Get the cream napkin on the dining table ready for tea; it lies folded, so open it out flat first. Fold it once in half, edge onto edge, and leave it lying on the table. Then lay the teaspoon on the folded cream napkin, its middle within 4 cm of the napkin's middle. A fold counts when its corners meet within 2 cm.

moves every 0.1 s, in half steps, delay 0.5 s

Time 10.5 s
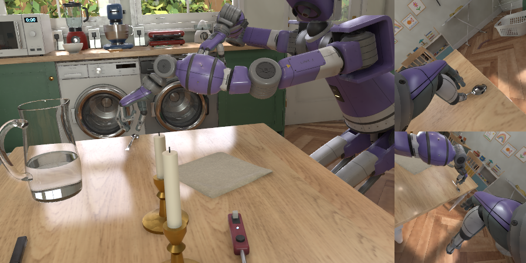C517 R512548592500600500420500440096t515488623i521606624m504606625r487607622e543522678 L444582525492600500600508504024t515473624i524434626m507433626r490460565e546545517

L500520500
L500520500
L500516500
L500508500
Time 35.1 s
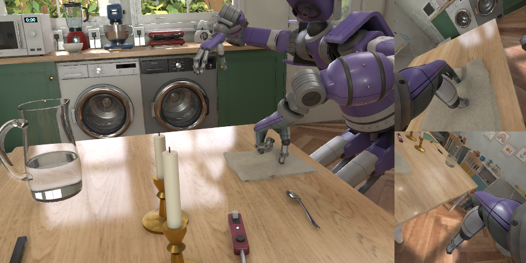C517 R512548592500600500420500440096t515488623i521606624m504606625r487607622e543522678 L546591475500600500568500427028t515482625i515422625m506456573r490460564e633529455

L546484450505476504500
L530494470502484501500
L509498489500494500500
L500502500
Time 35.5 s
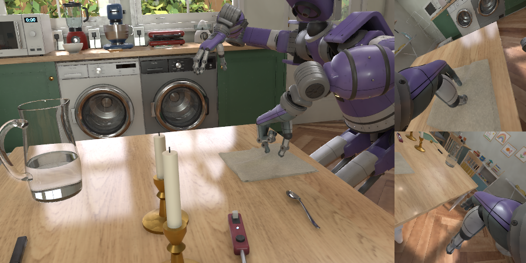C517 R511548592500600500420500440096t515488623i521606624m504606625r487607622e543522678 L549585472500600500572500431014t516473623i516431625m506456571r490460563e637526456

R500500500
L503502497500498500500
L513512487500492500500
L522524482502488501500
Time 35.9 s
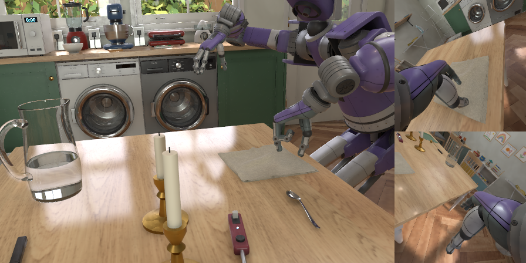C517 R511548592500600500420500440096t515488623i521606624m504606625r487607622e543521678 L556583465498600501580502440026t515482625i515425626m506456574r490460566e645522458

L521524484500488503500
L516522487499490502500
L508520494
L503516497500498500500
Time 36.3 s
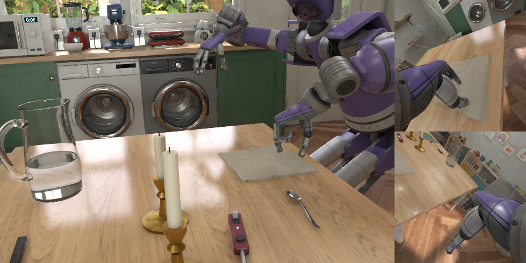C517 R511548592500600500420500440096t515488623i521606624m504606625r487607622e543521678 L557584464498600502582502442026t515482625i515425626m506456574r490460566e646521459

L501514498
L500512500
L500508500
hold
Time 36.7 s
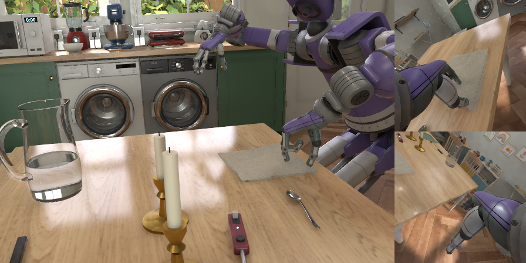C517 R512548592500600500420500440096t515488623i521606624m504606625r487607622e543521678 L560589461497600501585503448026t515482625i515425626m506456574r490460566e649519460

hold
L500504500t500495500i500504500
L500500500t500494500i500505500
Lt500495500i500505500
Lt500495499i500504499
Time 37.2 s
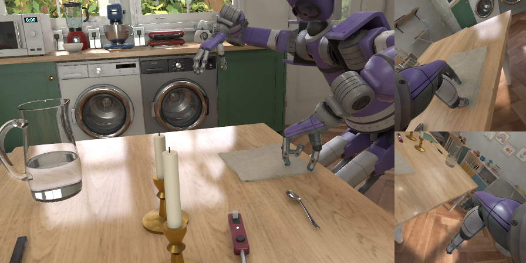C517 R512548592500600500420500440096t515488623i521606624m504606625r487607622e543521678 L560591461497600501586503448026t515481625i515425626m506456574r490460566e649520460

Lt500499500i500502500
Lt500496499i500504499r500500499
L499500502t500495499i500505499m500500497r500500497
Lt500501500i500499500m500500501r500500501
Lt500502501i500498501m500500501r500500501
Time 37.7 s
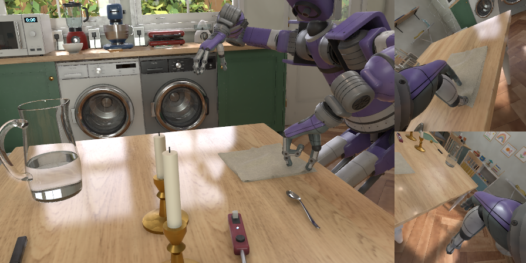C517 R512548592500600500420500440096t515488623i521606624m504606625r487607622e543522678 L561591461497600501586503448018t515476624i515430625m506456574r490460566e649520460

hold
hold
Lt500501500
L500500500
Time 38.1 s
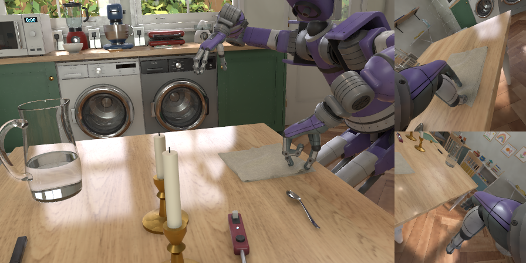C517 R512548592500600500420500440096t515488623i521606624m504606625r487607622e543522678 L560591461497600501586503448013t515473624i515434624m506456572r490460564e649520460

hold
Lt500501500
Lt500501500
hold
Lt500497500i500503500
L501498498t500495500i500505500
Lt500495500
Lt500496499i500504499
Lt500494498i500507498m500500497r500500497
Lt500499500i500502500m499500500r499500500
Lt500497499i500504499m500500499r500500499
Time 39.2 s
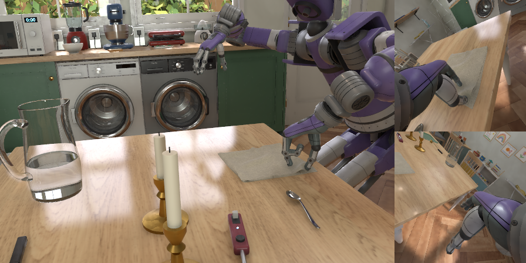C517 R512548592500600500420500440096t515488623i521606624m504606625r487607622e543522678 L560590461497600502586503448014t515474624i515433626m506456574r490460566e649520460

Lt500498500m500500497r500500498
Lt500502501i499497501m500500501r500500501
Li499496501
Lt500503501m500500502
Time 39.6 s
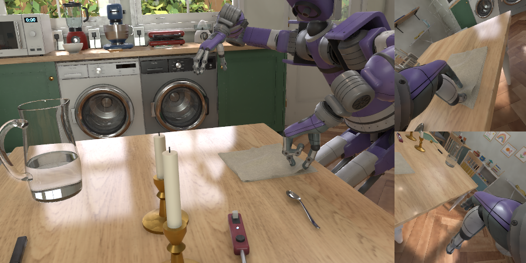C517 R512548592500600500420500440096t515488623i521606624m504606625r487607622e543522678 L561590461497600502586504448005t515468623i516440625m506457573r490460565e649520460

Lm500500501r500500501
hold
Lt500502500i500497500
L497500500t500508500i500491500
L496500499t500511500i500488500
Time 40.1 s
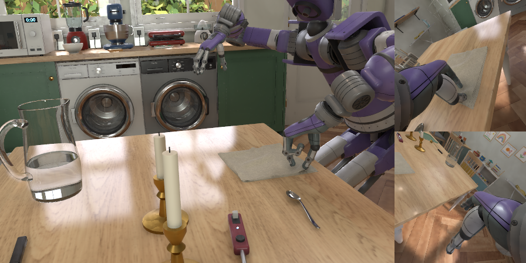C517 R512548592500600500420500440096t515488623i521606624m504606625r487607622e543521678 L561590461497600502586504448008t515470624i515437625m506457574r490460566e649520460

hold
hold
Lt500502500
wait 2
L500502500
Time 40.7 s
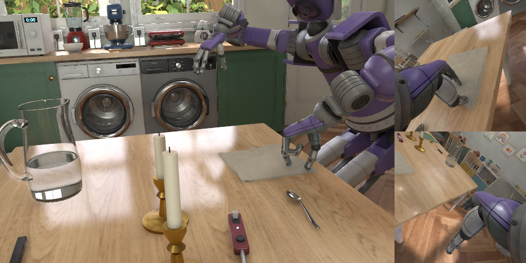C517 R512548592500600500420500440096t515488623i521606624m504606625r487607622e543522678 L560590461497600502586503448023t515480624i515426625m506457574r490460566e649520460

hold
L500502500
L500502500
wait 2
Lt500495500i500504500
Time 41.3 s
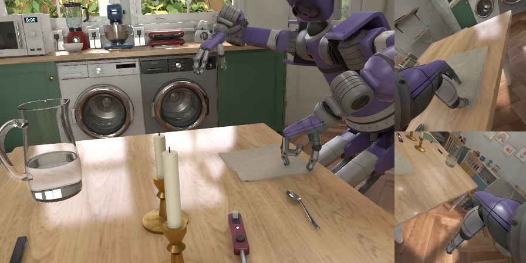C517 R512548592500600500420500440096t515488623i521606624m504606625r487607622e543522678 L560591461497600502586504448026t515481624i515424625m506457574r490460566e649520460

hold
Lt500495500i500504500
Lt500495500i500504500
Lt500496500i499504500
Li499504500
Li500502500
Lt501494499i501506499m500500498r500500498
Lt500498500i500502500m500499500r500500501
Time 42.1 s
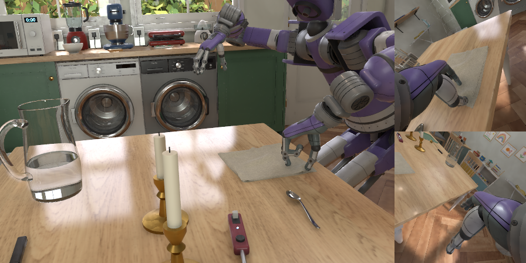C517 R512548592500600500420500440096t515488623i521606624m504606625r487607622e543522678 L560591461497600501586503448019t515476624i515429625m506457574r490460566e648520460

Lt501495499i501505499m500500499r500500499
Lt500502500i500499500m500500502r500500501
Lm500500501
Li499498501
Lt499502501
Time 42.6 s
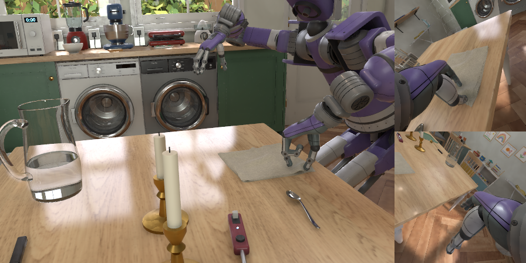C517 R512548592500600500420500440096t515488623i521606624m504606625r487607622e543522678 L560591461497600501586503448011t515472624i515434625m506457573r490460565e648520460

Lt500502501
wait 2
L500500500
L500498500
hold
Lt500499500
hold
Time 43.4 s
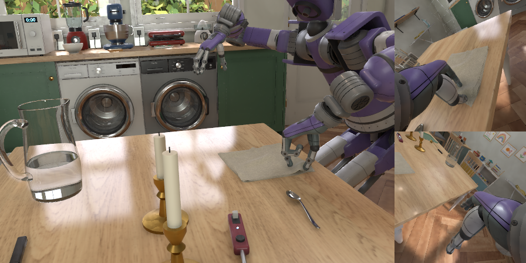C517 R512548592500600500420500440096t515488623i521606624m504606625r487607622e543521678 L560591461497600501586503448014t515473625i515433626m506456574r490460566e648520460

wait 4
Lt500497499i500503499
Lt501493498i501507498m500500498r500500499
Lt500497500i500503500m500500501r500500501
Lt500498500i500501500m500500501r501500500
Lt500497499i500502499m500500498r500500498
Lt499500500i500501500m499500500r500501500
Lt500498500i500502500m500500499r499500500
Lt500497500i500503500m500500498r500499498
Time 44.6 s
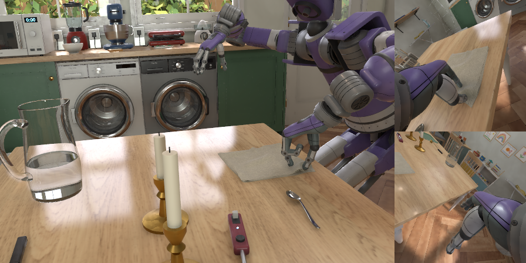C517 R512548592500600500420500440096t515488623i521606624m504606625r487607622e543522678 L560590461497600502586503448007t516469624i516438624m506456573r490460565e649520460

Lm500500497r500500497
Lt500502501i500498501m500500502r500500501
Lm500500502
Lm500500502
Lt500502500m500500501
hold
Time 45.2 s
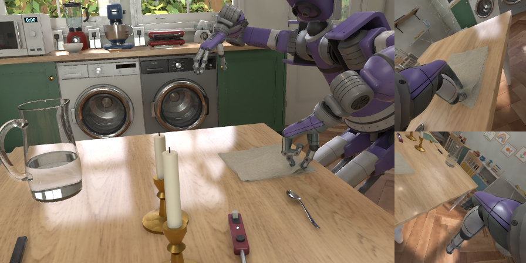C517 R512548592500600500420500440096t515488623i521606624m504606625r487607622e543522678 L560590461497600502586504448002t515466624i516441625m506456572r490459564e649520460

Lt500493500i500506500
Lt500494500
L500502500t500494500i501506500
Lt500494500i501506500
Li501506500
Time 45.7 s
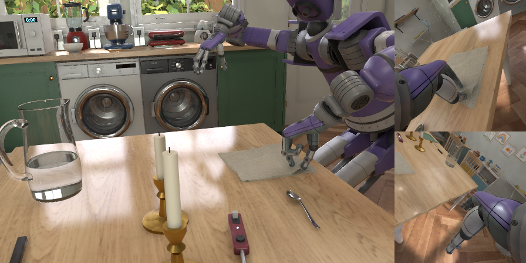C517 R512548592500600500420500440096t515488623i521606624m504606625r487607622e543522678 L560590461497600502586504448006t515469625i516438626m506457574r490460566e649520460

Lt500495500i501507499
Lt500493499i501507498
hold
Lt500494498
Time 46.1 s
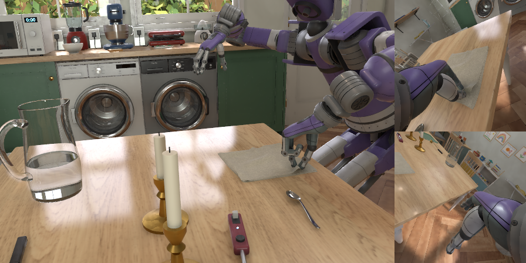C517 R512548592500600500420500440096t515488623i521606624m504606625r487607622e543522678 L560591461497600502586504448000t515462625i516444626m506457574r490460566e648520460

Lt500490496i501510496m500500498r500500498
Lt501488496i502512496m500500497r500500497
Lm500500497
Lt501486496i502512496m500500497r500500497
Lm500500497r500500497
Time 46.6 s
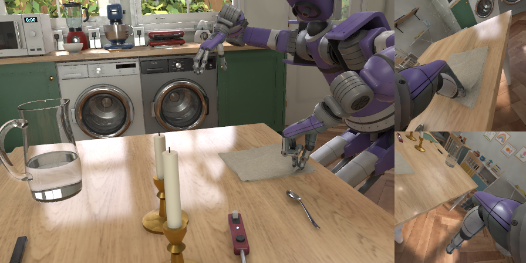C517 R512548592500600500420500440096t515488623i521606624m504606625r487607622e543522678 L560591461497600502586504448000t515460626i517447626m506457574r490460566e648520460

Lm500500497
Li502512496m500500497r500499497
Lm500500497
Lm500500497r500499497
Lm500500497
